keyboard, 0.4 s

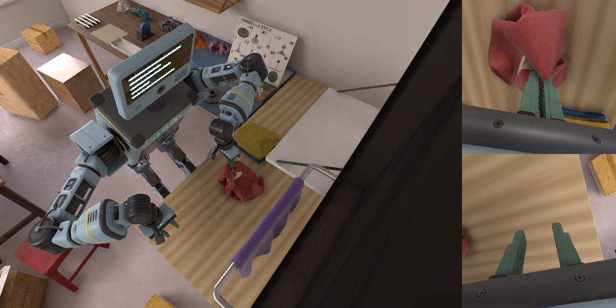R -254 911 318, 24 97 3, -73 20 -66, 36. L -34 936 617, 15 98 -12, -58 19 79, 4. Base. Camera 1854, -3 81 58, 100 4 0

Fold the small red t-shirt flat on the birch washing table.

L> a20 f33 w19 e1 x4
